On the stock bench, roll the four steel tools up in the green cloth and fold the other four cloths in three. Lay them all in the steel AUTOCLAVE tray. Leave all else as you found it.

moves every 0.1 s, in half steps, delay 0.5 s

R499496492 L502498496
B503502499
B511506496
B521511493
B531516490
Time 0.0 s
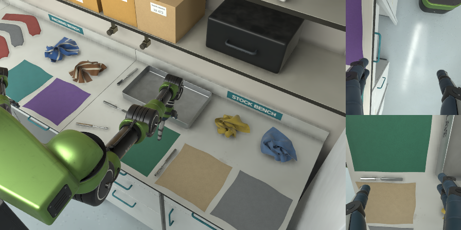C550 R491824499500600499545500589126t500425646i512574647m488574647e472738437 L283838529500600500455500411126t500575645i512426647m488426647e322767465

B539520487
L501502506 B544523485
B546524484
B546524484
B543522485
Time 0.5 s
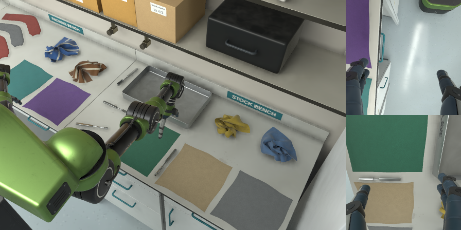C550 R492823502500600500546500589126t500425646i512574647m488574647e473737442 L285837536500600500454500411126t500575645i512426647m488426647e323767471

B536519487
B528515490
B518510494
B508504497
hold
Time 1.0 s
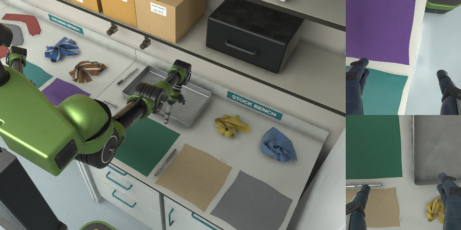C550 R500825525500600499551501586126t500425646i512574647m488574647e477736463 L295838570500600499449500414126t500575645i512426647m488426647e329767500

hold
hold
hold
hold
hold
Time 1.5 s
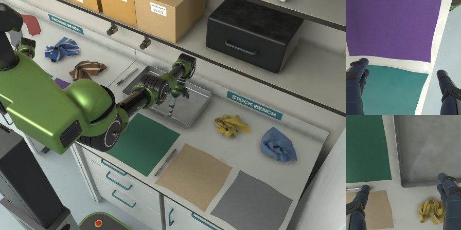C550 R504825534500600499553501585126t500425646i512574647m488574647e480737474 L300838584500600499447499415126t500575645i512426647m488426647e333768515

hold
hold
hold
hold
hold
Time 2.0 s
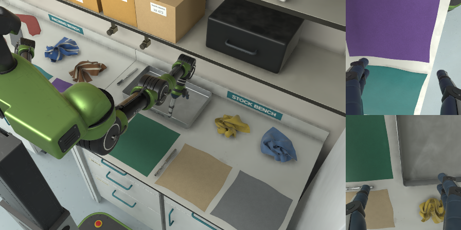C550 R504824532500600499553500585126t500425646i512574647m488574647e480737474 L300838583500600500447500415126t500575645i512426647m488426647e333767516

hold
hold
R500508498506490499500t500508500i500492500m500492500 L514490499502506500500t500491500i500509500m500509500
R502518500512478497500t500512500i500488500m500488500 L530482499506510499500t500488500i500512500m500512500
R502528500518468496500t500511500i500489500m500489500 L548474501510516497500t500489500i500511500m500511500
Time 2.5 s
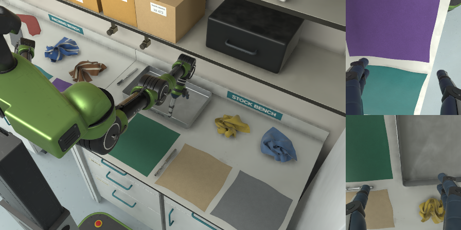C550 R504824532500600499553500585126t500425646i512574647m488574647e480737474 L300838583500600500447500415126t500575645i512426647m488426647e333768515

R502530498520464496500t500510499i500490499m500490499 L563468504512522497500t500489499i500511499m500511499
R501530494520462496500t500511500i500489500m500489500 L575462506514526497500t500489500i500511500m500511500
R499528494519460494500t500511500i500489500m500489500 L587458507516530496500t500489500i500511500m500511500
R497524490519458494500t500512500i500488500m500488500 L598454510517534494500t500488500i500512500m500512500
R495522486517458492500t500511500i500489500m500489500 L604454513517536494500t500488500i500512500m500512500
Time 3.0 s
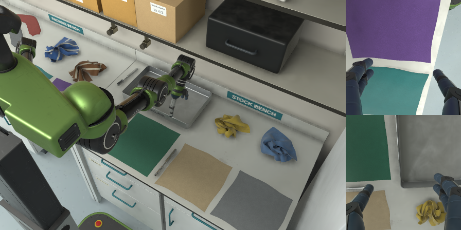C550 R504826533501600503548497588113t500434646i512564647m488564647e479738473 L302836583500600501444501417112t500566646i512436647m488436647e334769514

R494518481515458492500t500511500i500489500m500489500 L610454515519538494500t500489500i500512500m500512500
R491514475513460493500t500511500i500488500m500488500 L612456517519538494500t500488500i500512500m500512500
R491510469511458491500t500512500i500488500m500488500 L614460518519538494500t500488500i500512500m500512500
R488506463511458491500t500512500i500488500m500488500 L616462518519538494500t500492499i500506499m500506499
R488504457509458489500t500505499i500496499m500497499 L617466520520538496500t500498500i500502500m500502500
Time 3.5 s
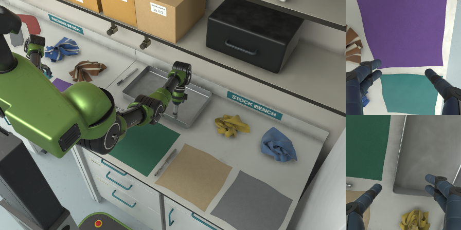C550 R504832534501599516523484596080t500451646i512548647m488548647e474755465 L318829586504599511429511430079t500549646i512452647m488452647e341775507

R485500451509458489500t500515496i500488497m500488497 L617470520518538496500t500493498i500505499m500505499
R484496443507458489500t500505499i500496499m500496499 L615472522516540500500t500483496i500513498m500513498
R484492437505458487500t500513497i500490498m500489498 L613476523517542504500t500496500i500503500m500503500
R483488429503458488500t500495502i500503502m500502502 L611476523515544509500t500505502i500498501m500498501
R482484425501458486500 L611478523515544511500
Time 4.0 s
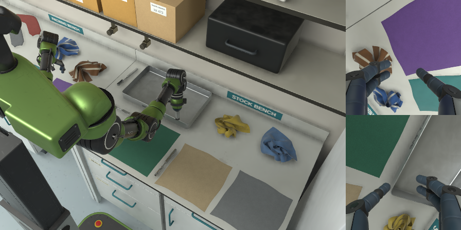C550 R503835529500597525494475597046t500468646i512531647m488531647e468768454 L340821590512597522415521452048t500533645i512468646m488468646e349779501

R481478417499458486500 L613478525515544512500
R479472412496458484500i500502500 L613480527515544512500t500502500
R478468406496460484500 L615480528515544511500i500499500m500499500
R480462400494460484500 L615480528515544511500
R481460397492464485500 L615482528513544511500
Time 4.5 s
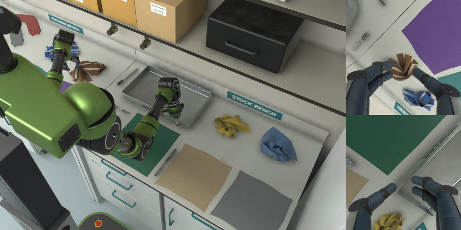C550 R499834518500596529464473590031t500476644i512525646m488524646e461779439 L363816595517595528405523480039t500528645i512472646m488472646e357780500

R481456395492464485500 L618482530515544512500
R481454397490468485500 L618486530513544513500
R484452399490470485500 L618486532515544511500
R484454405490474485500 L612488531513542511500
R487456411491478487500 L604490530513538509500
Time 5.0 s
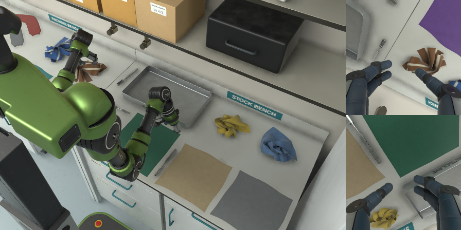C550 R495828500502596527438480576039t500471646i512528646m488527647e453787421 L385813601518593532402515512045t500532646i512470647m488470647e365778501

R488460421491482489500 L591492525511534509500
R489464431491484491500 L581494522511530507500
R490470443491486493500 L568494519509524505500
R493474454493490493500 L556496514506520503500
R495482470 L535496508
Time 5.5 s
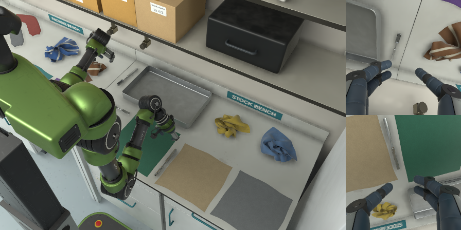C550 R492819481507597522422491562040t500471646i512528646m488527647e447791404 L408810608520592534409505541045t500532646i512470647m488470647e374774505

R496490482498496498500
hold
L500498500502502500500
hold
hold
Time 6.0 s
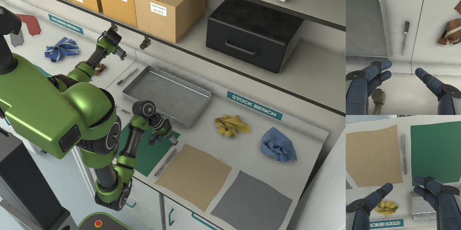C550 R491813469511598518416499554040t500471646i512528646m488527647e443791394 L423809612522591535418498557045t500532646i512470647m488470647e381769508

hold
hold
hold
L498496496
R500498496
hold
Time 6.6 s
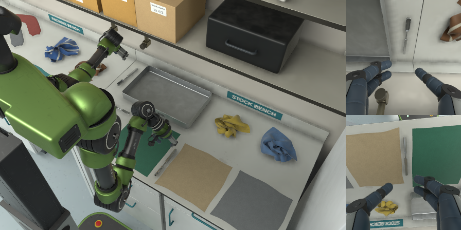C550 R490812467511598518415500553040t500471646i512528646m488527647e442791392 L425810613523591536419497559045t500532646i512470647m488470647e382768508

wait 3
R498506498e500508502 L500506496e502504502
R498520498e500520502 L500518496e502518502
R498536498e500536502 L498536496e502534502
R500554498e500548500 L498552498e502546502
R500564498e500554498 L498564498e502552502
R500564498e500556498 L500562498e502554502
R500560498e500556500 L500558498e502554502
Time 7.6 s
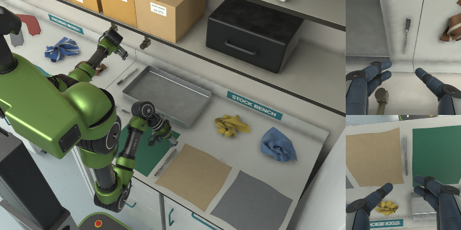C550 R490812467511598518415500553040t500471646i512528646m488527647e442792392 L425810613523591536419497559045t500532646i512470647m488470647e382769508

R500556498e500556502 L500554498e502554502
R500554498e500556502 L498554498e502554502
R498552498e500556504 L498552498e502554502
R498554498e500556502 L498554498e502554502
R498554498e500556502 L500554498e502554502
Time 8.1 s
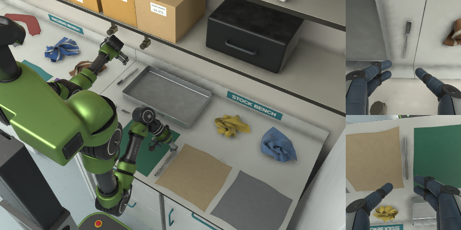C550 R490822467511598518415500553040t500471646i512528646m488527647e442800391 L425820613523591536419497559045t500532646i512470647m488470647e382777508

R500554498e500556502 L500554498e502554502
R500554498e500556502 L500552498e502554502
R500548498e503556506 L500546498e502552504
R500534498e503550508 L500532498e502546504
hold
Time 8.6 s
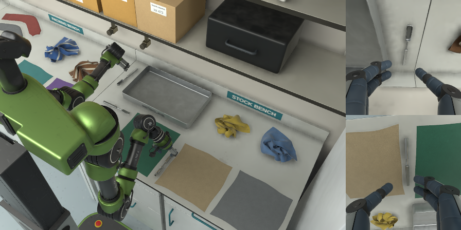C550 R490833467511598518415500553040t500471646i512528646m488527647e442811391 L424831613523591536419497559045t500532646i512470647m488470647e382788508

hold
hold
L498500496
hold
hold
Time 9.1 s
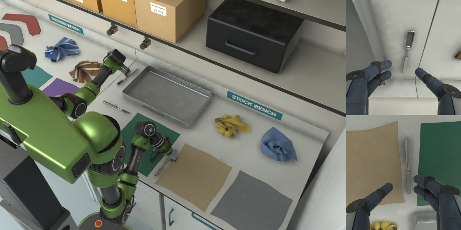C550 R490843467511598518415500553040t500471646i512528646m488527647e442821392 L425841613523591536419497559045t500532646i512470647m488470647e382799508

hold
R499504508t500505500i500495500m500494500 L492506497496500502500t500495500i500505500m500505500
R500510518498500500500 L485514495491500507500
R503516528496502502500t500505500m500494500 L477524494483500510500t500495500i500505500m500505500
R504522536492502505500t500505500i500495500m500496500 L475530492479500514500t500496499
R504528538492502505500t500504499i500498500m500496499 L475538492476500517500t500488497i500509498m500509498
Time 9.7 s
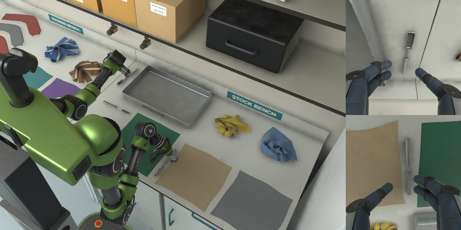C550 R490844467511598518415500553040t500471646i512528646m488527647e442823392 L425842613523591536419497559045t500532646i512470647m488470647e382801508

R504534536490502505500t500512496i500491498m500489497 L479544494474500517500t500496499i500503499m500503499
R503540526492502505500t500503499i500498499m500497499 L485546495477500514500t500502501i500499500m500499500
R501544514494502505500t500508497i500493498m500494498 L489546495483500512500i500497501m500497501
R500542504t500495502i500502501m500505501 L493542495
R500536500 L498534496
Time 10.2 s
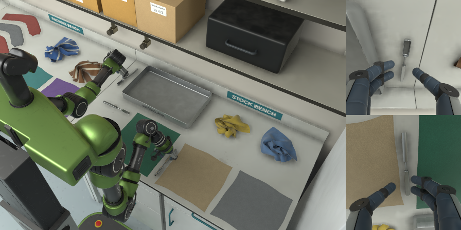C550 R491847472509598515416500554027t500478646i512522646m488520647e444823396 L421846612518594528419498559033t500525645i512475647m488475647e382799510

R500524498 L498522496498500500500
L500510498
hold
hold
hold
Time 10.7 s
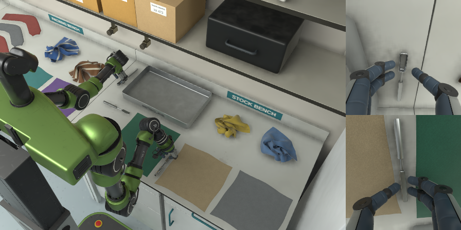C550 R491856476507599510416500555019t500482644i512518646m488517646e445823401 L419856611509598515420498559031t500525645i512476646m488476646e385792517

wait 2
R498502496 L500500496
R498504496 L500502496
R498508496 L500506496
R500508498 L498506496
R500508498 L498506498
R500506498 L498504498
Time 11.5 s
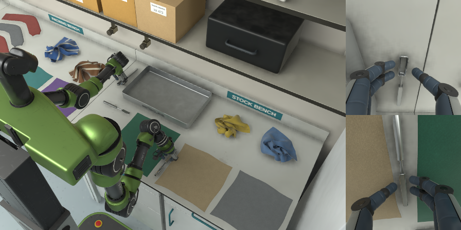C550 R491857476507599510416500555023t500479645i512519646m488519646e445823401 L419857611509598515420499559032t500525646i512476646m488476646e385791517

R500506498 L500504498
L500504498
R500504498
R500500498 L500498498
Li500499501
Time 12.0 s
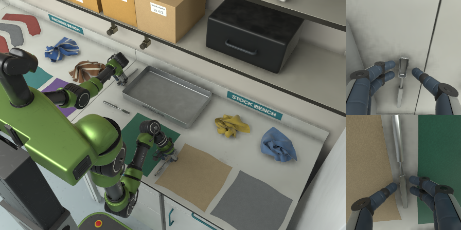C550 R491859476507599510416500555023t500479645i512519646m488519646e445823400 L419859611509598515420499559032t500525646i512476646m488476646e385791517

hold
Ri500501501
hold
hold
Ri500500501 L498500496498500502500t500499500i500500501
